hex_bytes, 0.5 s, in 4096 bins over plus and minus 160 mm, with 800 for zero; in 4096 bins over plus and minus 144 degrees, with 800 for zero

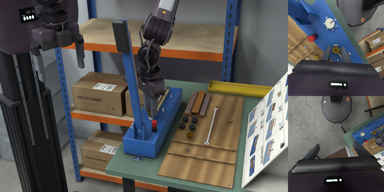R -232 352 843, 0 100 0, 72 0 69, 110. L 5 582 1013, 0 100 0, -51 0 86, 33. Base. Camera 676, -1 46 89, 100 3 0

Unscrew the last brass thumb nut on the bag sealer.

8008008008008008000008017FF7FC80080191FE0E800800800
